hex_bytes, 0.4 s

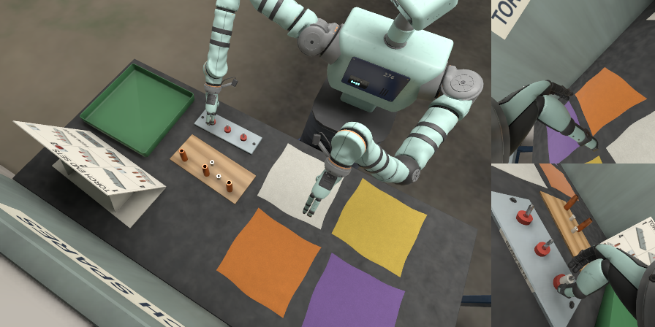R -114 976 663, -5 100 -1, -22 -2 -98, 34, tips 13 16 105, 18 63 105, 4 63 105. L 205 761 256, 0 100 0, 47 0 88, 81, tips 13 10 103, 18 -89 104, 3 -89 105. Base. Camera 1028, 2 91 42, 100 -2 0

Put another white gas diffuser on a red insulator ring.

7EC81962E81E86F6CE916800800800800800800800800800800800800800800800000800800800800800800800800800800800800
